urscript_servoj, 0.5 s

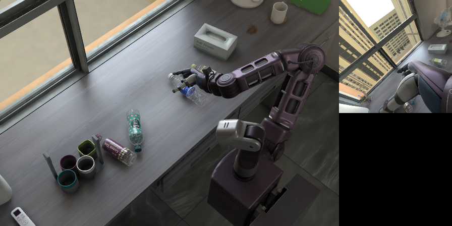R joints -8 132 41 143 -112 52 0, 426 -103 601, 61 71 -36, 66 -70 -26, 61, tips 13 -11 103, 13 89 104, 5 37 63, -8 34 56, -18 32 50. Torso joints 790. Base. Camera -220 592 1747, 40 -42 -81, -72 -69 0
servoj([-0.1369, 2.2990, 0.7216, 2.4872, -1.9475, 0.9012, 0.0028])
rq_move(63)
set_thumb([0.013, -0.011, 0.103])
set_index([0.013, 0.089, 0.104])
set_middle([0.005, 0.037, 0.063])
set_ring([-0.008, 0.034, 0.056])
set_little([-0.018, 0.032, 0.050])
set_torso([0.790])
set_base([0.000, 0.000, 0.0000])

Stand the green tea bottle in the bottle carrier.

servoj([-0.1389, 2.3058, 0.7258, 2.4862, -1.9464, 0.9014, 0.0076])
rq_move(64)
set_thumb([0.013, -0.010, 0.103])
set_middle([0.005, 0.037, 0.062])
set_ring([-0.009, 0.033, 0.055])
set_little([-0.017, 0.032, 0.050])
set_base([0.063, -0.069, 0.3014])
